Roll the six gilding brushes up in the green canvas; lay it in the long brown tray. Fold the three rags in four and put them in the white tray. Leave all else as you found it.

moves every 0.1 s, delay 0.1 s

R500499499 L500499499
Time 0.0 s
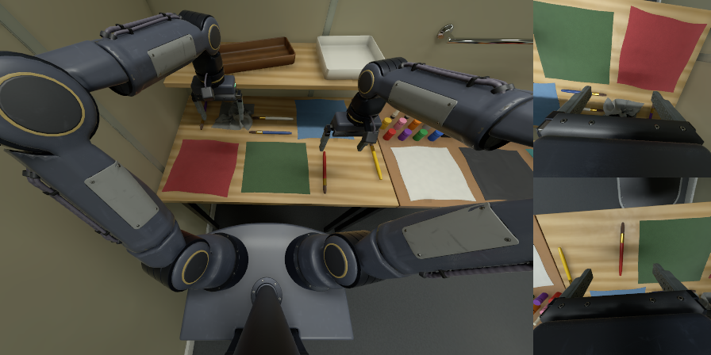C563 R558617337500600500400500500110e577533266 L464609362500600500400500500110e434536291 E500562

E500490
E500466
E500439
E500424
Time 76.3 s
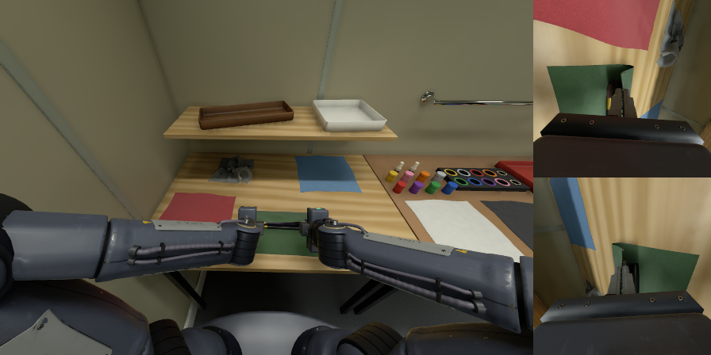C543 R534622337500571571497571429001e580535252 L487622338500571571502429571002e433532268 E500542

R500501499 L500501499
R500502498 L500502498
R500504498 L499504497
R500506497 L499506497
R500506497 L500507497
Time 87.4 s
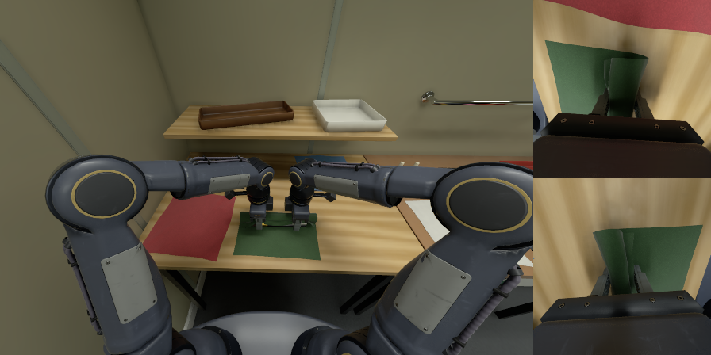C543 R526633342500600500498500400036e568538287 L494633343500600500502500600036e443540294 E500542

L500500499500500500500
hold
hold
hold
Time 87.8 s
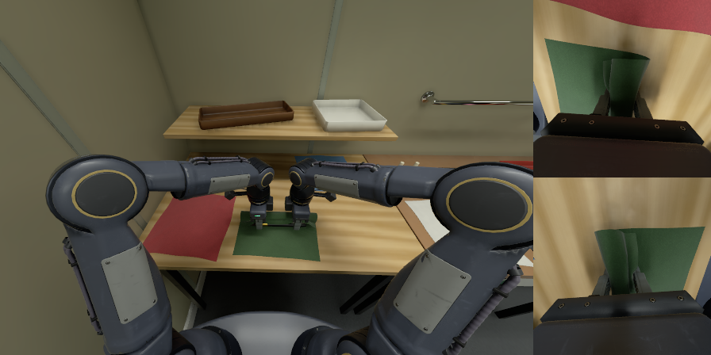C543 R526633342500600500497500400036e568538287 L494633343500600500502500600036e443540294 E500542

hold
L500499499500500500497
hold
hold
hold
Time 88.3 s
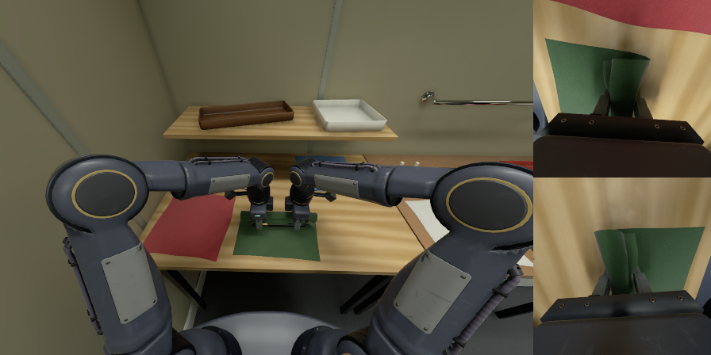C543 R526633342500600500497500400036e568538287 L494633343500600500502500600033e443540294 E500542

L500500499500500500497
hold
L499500499500500500497
hold
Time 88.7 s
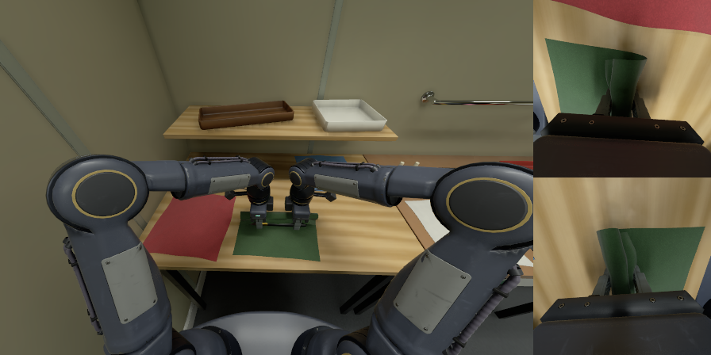C543 R526633342500600500497500400036e568538287 L494633343500600500502500600031e443540294 E500542

hold
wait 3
R500499498500500500512
R500499496
R500499496
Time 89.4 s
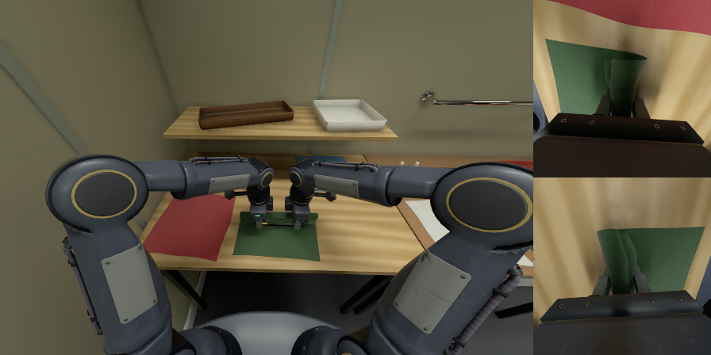C543 R526633342500600500497500400036e569538287 L494633343500600500502500600031e443540294 E500542

R500499497
L500500500
hold
hold
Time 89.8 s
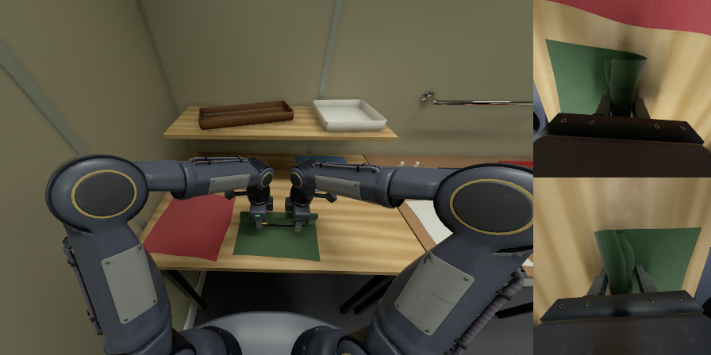C543 R526633341500600500497500400048e569538286 L494633343500600500502500600031e443540294 E500542

hold
L500499499
hold
hold
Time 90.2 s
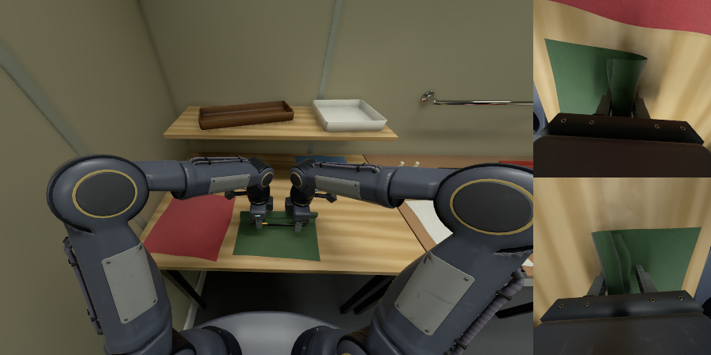C543 R526633341500600500497500400048e569538286 L494633343500600500502500600031e443540294 E500542

R500497499
R500495499
R499492499
R499490499
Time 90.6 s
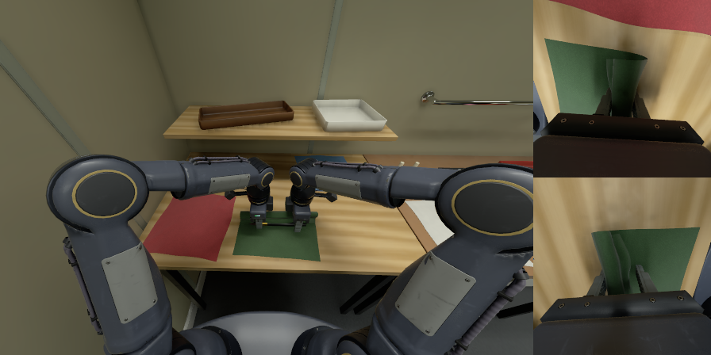C543 R526632341500600500497500400048e569538286 L494633343500600500502500600031e443540294 E500542

R500489499
R500489500
R500489502
R500489503
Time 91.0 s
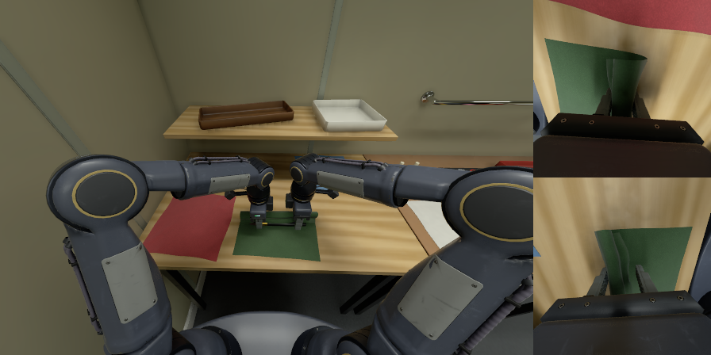C543 R526627341500600500497500400048e569537284 L494633343500600500502500600031e443540294 E500542

R500496504
R500503505
R500508503
R500508501
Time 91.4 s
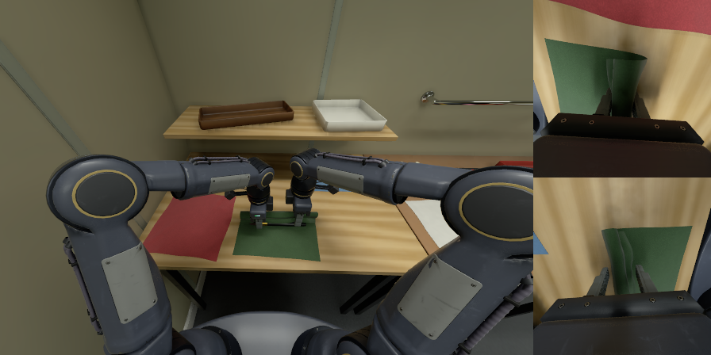C543 R526626343500600500497500400048e569538286 L494633343500600500502500600031e443540294 E500542

R500508500
R500507500
R500507499
R500506499
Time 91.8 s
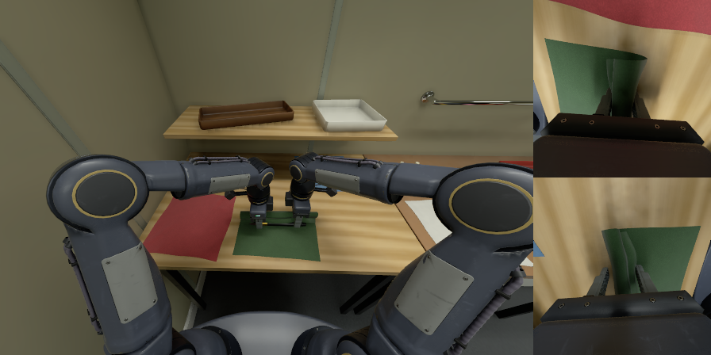C543 R526630344500600500497500400048e569538287 L494633343500600500502500600031e443540294 E500542

R500505499
R500504499
R499504499
hold
